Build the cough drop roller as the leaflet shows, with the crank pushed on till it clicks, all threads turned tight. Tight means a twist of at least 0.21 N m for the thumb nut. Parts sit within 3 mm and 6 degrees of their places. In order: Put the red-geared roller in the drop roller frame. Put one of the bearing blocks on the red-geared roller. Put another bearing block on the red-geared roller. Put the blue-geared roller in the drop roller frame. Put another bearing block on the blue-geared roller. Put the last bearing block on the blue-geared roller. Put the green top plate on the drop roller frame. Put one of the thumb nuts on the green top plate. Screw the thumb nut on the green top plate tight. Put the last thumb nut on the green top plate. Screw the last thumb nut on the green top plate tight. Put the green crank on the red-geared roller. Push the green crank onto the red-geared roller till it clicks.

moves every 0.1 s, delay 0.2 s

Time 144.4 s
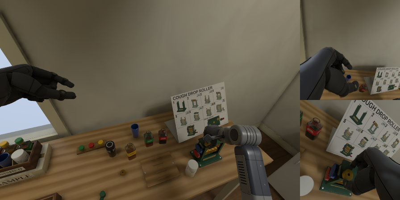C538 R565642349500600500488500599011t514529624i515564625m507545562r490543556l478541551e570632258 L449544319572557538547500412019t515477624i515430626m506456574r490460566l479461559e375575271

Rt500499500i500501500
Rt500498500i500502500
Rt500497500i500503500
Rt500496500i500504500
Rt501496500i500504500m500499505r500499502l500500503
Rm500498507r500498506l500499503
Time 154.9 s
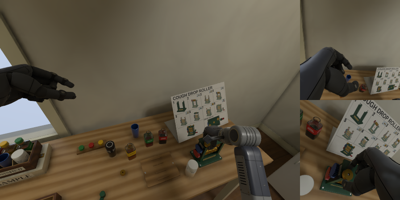C538 R566643349500600500488500599013t515527624i515567625m506543574r490540566l479539559e570632258 L449544319572557538547500412019t515477624i515430626m506456574r490460566l479461559e375575271

Rt500509498i501490497
Rt503531487i505469486m500500498r500500498l500500498
Rt507548472i510453470m500500497r500500497
Rt508553465i511450463m500500497r500500497l501500497
R500499499500505500500i511449462m500500497r500500497
R500499500501512500500i512448462m500500497r500500497l501500498
R500498501501517500500t508549467i512447462m500500497r500500497l500500498
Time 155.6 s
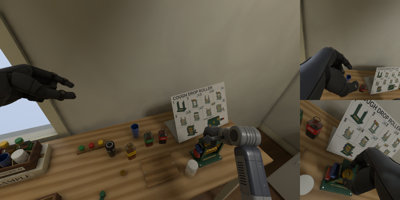C538 R566644348500600499489501599008t515532623i516565624m506543571r490540563l479539557e569633257 L449544319572557538547500412019t515477624i515430626m506456574r490460566l479461559e375575271

R501498502500520500500m500500497r500500497l500500498
R502498502500520500500e499500503
R502498501501520499500t513548467m500500497r500501497l500501498
R503498501501520499500
R503498501500520500500
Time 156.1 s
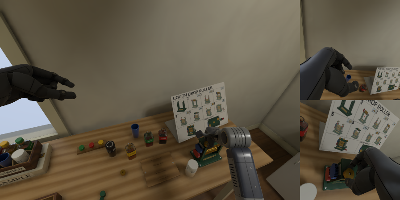C538 R565644348499600499521501598006t509533622i516566624m506543567r490540559l479540554e567633257 L449544319573557538547500412019t515477624i515430626m506456574r490460566l479461559e375575271

R503498501500516500500t515548468m500501498r500501499l500501498
hold
hold
R503498500501501499500t515548467i512447463m500501499r499501499
hold
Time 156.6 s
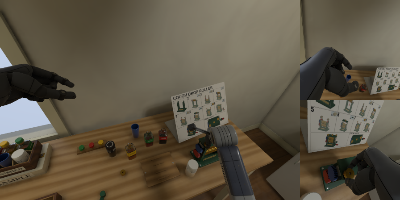C538 R565644348499600499545501590007t510534622i516567624m506544563r490542557l478541551e566633259 L449544319573557538547500412019t515477624i515430626m506456574r490460566l479461559e375575271

hold
R503498501t519548467i511447464r500501499
Rt521547467
hold
Rt509546468
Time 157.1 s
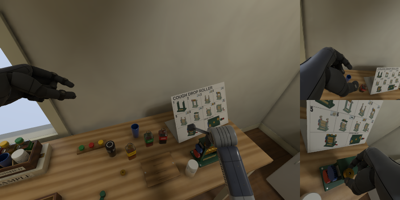C538 R566644348500600500545500589008t518533623i516567624m506545563r490543556l478541551e566633259 L449544319572557538547500412019t515477624i515430626m506456574r490460566l479461559e375575271

Rt499540472i511449466
Rt497516484i510455466
Rt497505494
Rt497505495
Rt497503496
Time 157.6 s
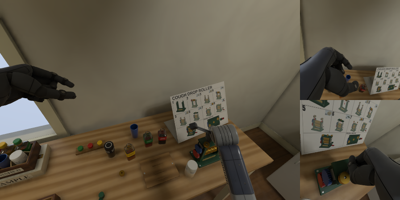C538 R567644348501600501547499588000t532578593i518549619m506545562r490543556l478541551e564633257 L448544318572558538547500412019t515477624i515430626m506456574r490460566l479461559e373575268

Rt497503497i509464468
hold
R487498493499498501500
R487497492t494485516i505476486m500498508r500498508l501498506 L496499496
R487494492t486444532i497517506
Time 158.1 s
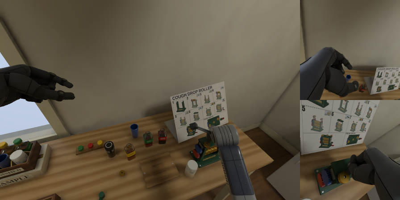C538 R567644349501600501547499588000t530579592i517551620m506545562r490543556l478541551e564633257 L448544318572558538547500412019t515477624i515430626m506456574r490460566l479461559e373575269

R488491492t488448529i496532506m500499507
R491488495t488456519i496532503l500499502
R497491498t493474505i498517500m500500502r500500502l500500502
R501495502i500496499m500500503r500500502l500500502
Rt498496500i501489499
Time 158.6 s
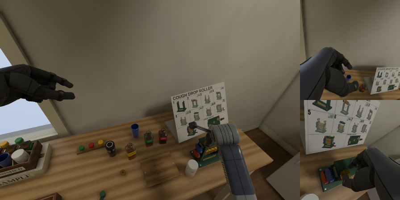C538 R566639349500600500545500589024t517525624i513585626m506543571r490541564l479539557e567632262 L449544319573557538547500412019t515477624i515430626m506456574r490460566l479461559e376575271

Ri501490500r500499501l500500501
Ri501495500r500499501
hold
hold
R500499499500495500500t500501501i500499500
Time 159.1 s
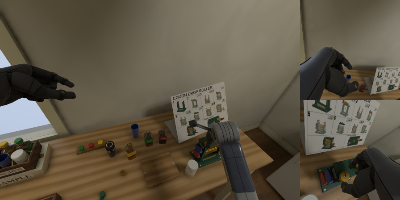C538 R566639348500600500545500589023t515521624i514573626m507543574r490540566l478539559e567632262 L448544319572557538547500412019t515477624i515430626m506456574r490460566l479461559e375575271

R501500499500489500500t501505500i501493499
R501500499500480500500t500501500i500499500
R501499499500471500500
R501499499500468501500e512497497
R501499499500470501500
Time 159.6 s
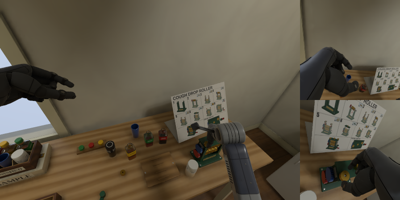C538 R565639348500600500523500597019t515523624i515570625m507543574r490540566l478539559e568632260 L449544319572557538547500412019t515477624i515430626m506456574r490460566l479461559e375575271

R501499499501481500500
hold
R501500499500499500500
hold
hold
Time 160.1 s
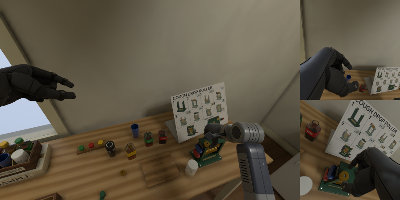C538 R566639349500600500488500599021t515522624i515572626m507543574r490540566l478539559e572631259 L448544319572557538547500412019t515477624i515430626m506456574r490460566l479461559e375575271

R500500498
R500501498
R500505498
R500508498
R500509499
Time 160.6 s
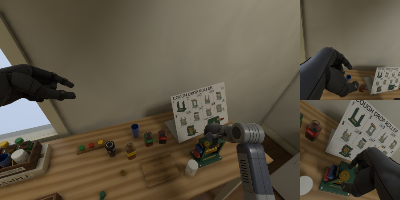C538 R566640348500600500488500599021t515522624i515572626m507543574r490540566l478539559e571632259 L448544319572557538547500412019t515477624i515430626m506456574r490460566l479461559e375575271

R501508499
R501505499
hold
hold
hold
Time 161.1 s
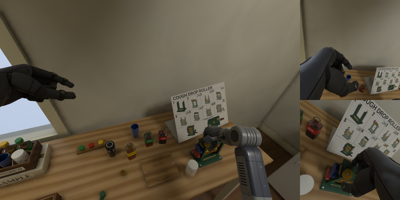C538 R566643348500600500488500599021t515522624i515572626m507543574r490540566l478539559e570632257 L449544319572557538547500412019t515477624i515430626m506456574r490460566l479461559e375575271

R500499499
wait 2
R501499499t500504500i500494500
hold
Rt500504500i500493500
Rt500504500i500498500
Rt500504500
Rt500504500
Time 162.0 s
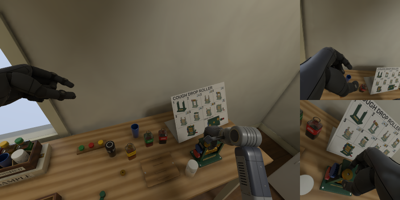C538 R566643348500600500488500599014t515526624i515567626m507543574r490540566l478539559e570632257 L449544319572557538547500412019t515477624i515430626m506456574r490460566l479461559e375575271

Rt501510498i503484496
Rt503532487i507463483m500500498r500500498l501500498
Rt507549471i512448465m500500497r500500497
Rt508552465i513447459m500500497r500500497l501501497
R500499499500504500500t508553464i514446459m500500497r500500497
R499499500500512500500t507550466i514445459m500500497r500500497l501500498
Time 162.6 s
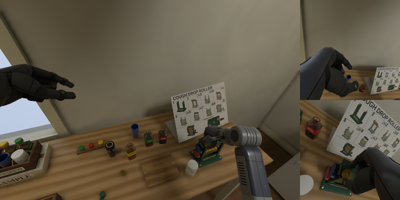C538 R566643348500600500488500599008t517532623i515566625m507543571r490540563l479539557e570632257 L449544319572557538547500412019t515477624i515430626m506456574r490460566l479461559e375575271

R499498502501518500500t506548468i514443459m500500497r500500497l500500498
R499498502501520500500i514442458m500500497r500500497l500500498
R500498502500520500500
R501498502500520499500t512547468i514442459m500500497r500501497l500501498
R501498502501520499500
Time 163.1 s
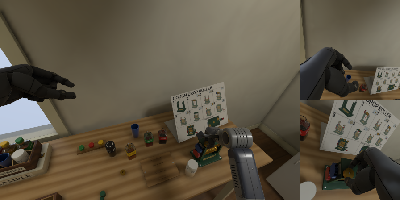C538 R565644348499600499522501598006t509534622i516567624m507543566r490540559l479540554e567633257 L449544319573557538547500412019t515477624i515430626m506456574r490460566l479461559e375575271

R501498502501520500500
R502498502501515500500t517546468m500501498r500501499l500501499
hold
R503497501500503499500
Rt521546468i513444460m500501499r499501499
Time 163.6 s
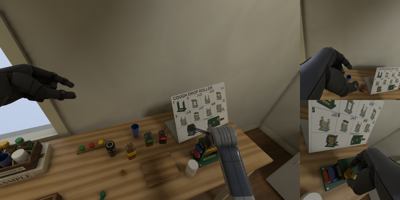C538 R565644348500600500544500590006t505535621i516567624m507544563r490541557l478541552e565633259 L449544319573557538547500412019t515477624i515430626m506456574r490460566l479461559e375575271

hold
Rt526546468i510447465
hold
hold
hold
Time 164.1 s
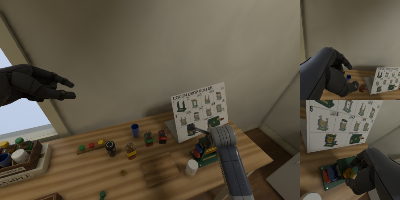C538 R565644348500600499546500589007t524534623i516567624m507545562r490542556l478542551e565633259 L448544319572557538547500412019t515477624i515430626m506456574r490460566l479461559e375575271

Rt506544469i511448466
Rt502540473i510449468
Rt500512487i510455467
Rt498505494
R488497490500498501500t497504495
